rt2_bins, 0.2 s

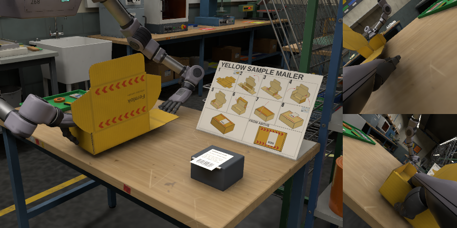R 302 -92 844, 2 27 -96, -7 96 27, 3, tips 16 39 123, 21 58 126, 5 56 125, -11 54 121, -29 53 109. L 298 445 782, -2 -9 -100, 9 99 -9, 30, tips 56 -104 75, 30 -143 97, 5 -154 102, -20 -145 98, -44 -122 85. Base. Camera 1269 -757 1342, -60 73 -33, 77 64 0

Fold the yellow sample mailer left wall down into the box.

0 128 128 128 129 127 128 255 128 128 128 128 128 128 128 128 128 128 128 128 128 128 128 128 128 128 128 128 128 176 128 128 128 128 128 128 128 128 128 128 128 128 128 128 128 128 128 128
